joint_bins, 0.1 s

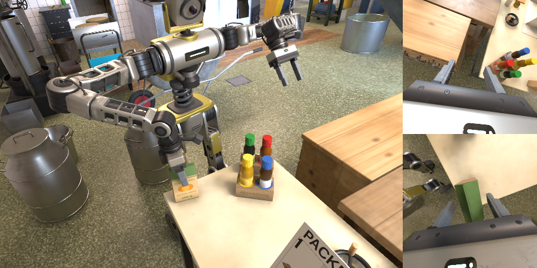R joints 107 72 -122 119 -90 66 -23, 374 -290 110, 5 13 -99, 92 -38 0, 74. L joints 100 66 -81 138 -108 84 68, 411 209 292, 61 -5 -79, -9 -100 0, 66. Torso joints 475. Base. Camera 898 -568 696, -66 47 -59, 61 79 -7

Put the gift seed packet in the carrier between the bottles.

128 128 128 128 128 128 128 80 128 128 128 128 128 128 128 154 128 128 128 128
